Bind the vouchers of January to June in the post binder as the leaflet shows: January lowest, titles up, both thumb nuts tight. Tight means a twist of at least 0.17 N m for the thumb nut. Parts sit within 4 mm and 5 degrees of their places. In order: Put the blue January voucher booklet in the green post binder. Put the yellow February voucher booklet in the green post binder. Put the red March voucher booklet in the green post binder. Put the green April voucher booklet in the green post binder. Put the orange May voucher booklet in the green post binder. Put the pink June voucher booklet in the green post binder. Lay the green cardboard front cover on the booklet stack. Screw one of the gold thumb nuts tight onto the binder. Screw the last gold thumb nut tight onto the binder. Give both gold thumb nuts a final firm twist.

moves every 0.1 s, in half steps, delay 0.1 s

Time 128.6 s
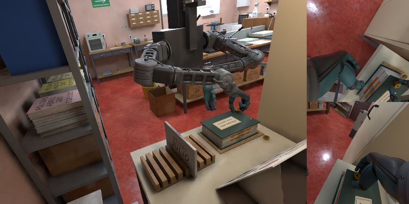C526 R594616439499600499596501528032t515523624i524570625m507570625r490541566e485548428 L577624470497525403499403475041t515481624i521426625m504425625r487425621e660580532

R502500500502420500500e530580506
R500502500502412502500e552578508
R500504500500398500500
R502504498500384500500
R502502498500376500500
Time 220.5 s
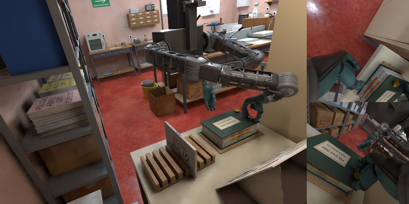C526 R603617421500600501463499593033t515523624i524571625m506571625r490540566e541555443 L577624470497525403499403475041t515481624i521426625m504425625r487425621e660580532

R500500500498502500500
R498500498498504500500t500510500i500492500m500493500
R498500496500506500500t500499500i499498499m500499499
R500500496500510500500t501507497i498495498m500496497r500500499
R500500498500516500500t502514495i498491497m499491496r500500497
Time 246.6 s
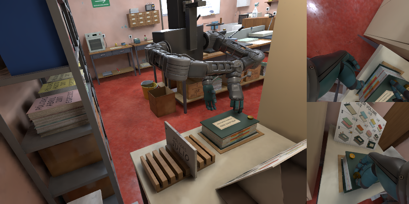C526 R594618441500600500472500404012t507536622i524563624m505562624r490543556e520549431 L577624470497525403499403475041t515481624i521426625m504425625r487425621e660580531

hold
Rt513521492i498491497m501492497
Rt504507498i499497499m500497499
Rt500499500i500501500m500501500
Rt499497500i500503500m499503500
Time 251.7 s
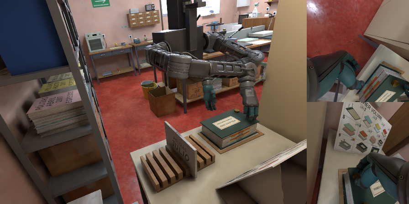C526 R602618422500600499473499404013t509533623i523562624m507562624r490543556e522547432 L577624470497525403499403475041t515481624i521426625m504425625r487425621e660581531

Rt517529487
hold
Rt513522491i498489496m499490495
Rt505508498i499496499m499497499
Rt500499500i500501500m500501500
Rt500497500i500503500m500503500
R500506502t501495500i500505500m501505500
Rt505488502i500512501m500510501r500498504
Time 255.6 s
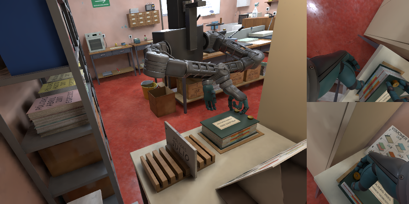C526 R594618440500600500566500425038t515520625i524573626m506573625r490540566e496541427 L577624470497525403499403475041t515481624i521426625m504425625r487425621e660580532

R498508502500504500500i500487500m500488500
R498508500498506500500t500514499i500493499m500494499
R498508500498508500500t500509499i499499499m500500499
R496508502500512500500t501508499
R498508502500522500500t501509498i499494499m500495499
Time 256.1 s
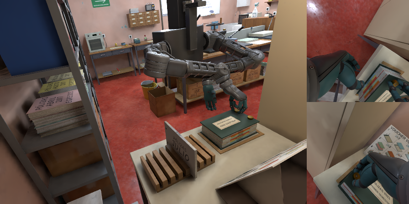C526 R594617440500600500562500422021t514528625i524564626m506564626r490540566e497542427 L577624470497525403499403475041t515481624i521426625m504425625r487425621e660580532

R500508500500546500500t503521493i498486496m500488496r500500498
R500508500498572500500t505531487i497480494m499482493r500500497e566518506
R500508502498584500500t506534485i496481493m499483492e578520510
R500508502500584502500t508533485i496482493m499483492r500500497e576526514
R498506500500584502500t512532486r500500497e568532516
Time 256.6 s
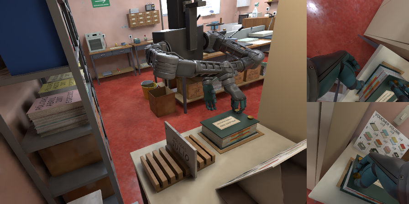C526 R595618440501600500515500401013t507533623i525559625m506562625r490540563e512546429 L577624470497525403499403475041t515481624i521426625m504425625r487425621e660580532

R496506502500580502500t515530487i496486494e564518518
R494506502500552502500t516523492i497490497m500487495r500500497
Rt516519494i497492498m500489496
R494506504t517519494r500501497
Rt515515496i497494498m499491497
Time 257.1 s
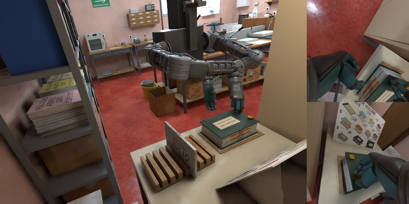C526 R595618440500600499472499404013t509532624i525559626m507563626r490541559e521548431 L577624470497525403499403475041t515481624i521426625m504425625r487425621e660580532

Rt510512497i498495498m499493497
Rt501504499i499498499m500497499r500499501
Rt497500500i500501500m501501500
Rt497497500i500503500m501503500
Rt498495500i500505500m500505500
Rt502484499i500517499m500516499r500500504
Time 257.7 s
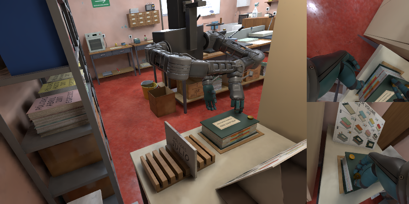C526 R595618440500600500472500404018t510530624i525561626m507565626r490540558e521548431 L577624470497525403499403475041t515481624i521426625m504425625r487425621e660580532

Rt504478499i500522499m500521499r500500505
Rt506478500i500523499m500521499r500500506
R498506500500502500500t506483500i497516499m499514499r500500504
Rt503497501i497510499
R498504498t500505501
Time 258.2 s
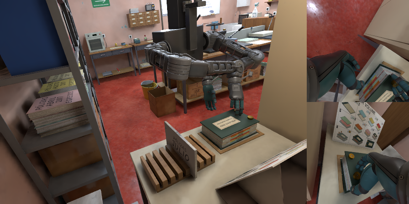C526 R595618441500600499471499404066t516506624i524586624m506588624r490540565e521548431 L577624470497525403499403475041t515481624i521426625m504425625r487425621e660580532

Rt498508501i499501500m500501501r500500501
Rt499506500i500497501m500499502
Ri501492502m501498502
Rm501497502
Rt500499500i501494501m501496501
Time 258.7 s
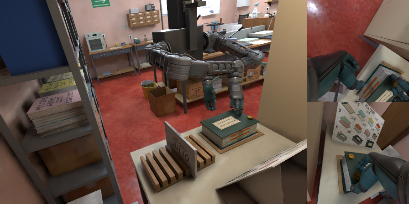C526 R594618440500600499471499404058t516513624i523585625m506587625r490540566e521548431 L577624470497525403499403475041t515481624i521426625m504425625r487425621e660580532

Ri501495500m500495500
Rt499499500i501496500m500495500
hold
Rt499501500i500499500m500498500
Rt500515498i500493499m500494499r500500498
Rt501528495i499487499m500488498r500500497
Rt502535492i499482498m500485497
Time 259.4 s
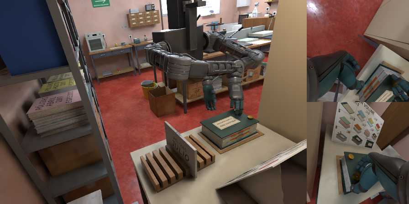C526 R595618440500600499471499404046t517518624i523579625m506578624r490540564e521548432 L577624470497525403499403475041t515481624i521426625m504425625r487425621e660580532

Rt500525494i499488498m500492498r500500497
Rt497510498i500497500m500501501r500500497
R494498498t496481503i501509501m500508503r500500503
R494490496t496475503i501514502m500509503
R496478498t496476502i501514501e500470498
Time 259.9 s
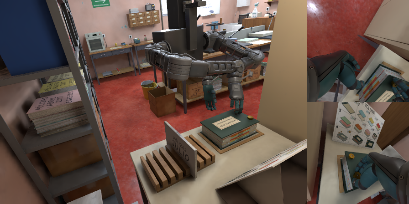C526 R594617440500600500471500404041t515520624i524576625m506576625r490540565e521548431 L577624470497525403499403475041t515481624i521426625m504425625r487425621e660580532

R496464502t499492500i500505500e504446502
R492446504t500501500i500499500e496426502
R482436508e486428502
R474422510t501503500e480418506
R470418512i500499500e474412510
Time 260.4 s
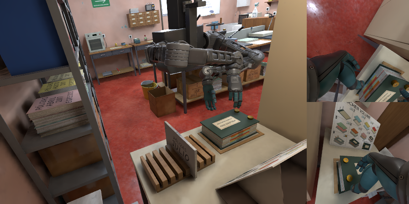C526 R591603442500600500471500404051t515513624i524580625m506579625r490540566e518531432 L577624470497525403499403475041t515481624i521426625m504425625r487425621e660580532

R470418512e472416514
R472428512e472426516
R480448508e480444516
R488468506e488462512
R494484502e496482508
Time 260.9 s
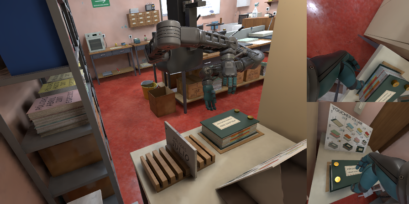C526 R585587445500600500471500404050t515514624i524579625m506579625r490540566e512513436 L577624470497525403499403475041t515481624i521426625m504425625r487425621e660580532

hold
hold
hold
hold
hold
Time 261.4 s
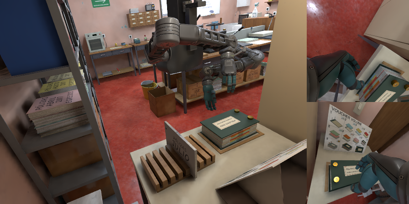C526 R585586445500600500471500404050t515514624i524579625m506579625r490540566e512513436 L577624470497525403499403475041t515481624i521426625m504425625r487425621e660580532

hold
hold
hold
hold
hold
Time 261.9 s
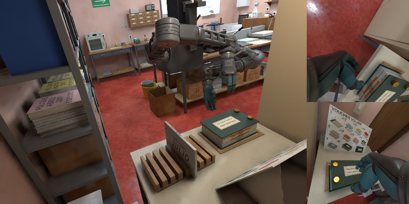C526 R585586445500600500471500404050t515514624i524579625m506579625r490540566e512513436 L577624470497525403499403475041t515481624i521426625m504425625r487425621e660580532

done
